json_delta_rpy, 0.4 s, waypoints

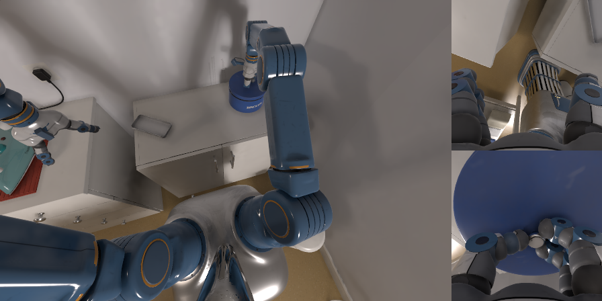R 625 -306 925, 0 0 -100, 82 -57 0, 9, tips 0 -9 106, 16 22 109, -16 23 109. L 400 370 1052, 0 0 -100, 48 -88 0, 115, tips 0 72 116, 15 -71 117, -15 -71 117. Camera 41 -18 1468, 43 -13 -90, -28 -96 0

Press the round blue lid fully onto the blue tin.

{"right": {"position": {"x": -0.2, "y": 2.4, "z": -3.3}, "rotation": {"roll": 0.0, "pitch": -0.1, "yaw": 0.0}, "grip": 0.00, "thumb": {"thumb_x": 0.0, "thumb_y": 2.6, "thumb_z": -1.9}, "index": {"index_x": -0.4, "index_y": -2.3, "index_z": -0.9}, "middle": {"middle_x": 0.4, "middle_y": -2.3, "middle_z": -1.3}}, "left": {"position": {"x": -0.2, "y": 0.1, "z": 0.0}}}
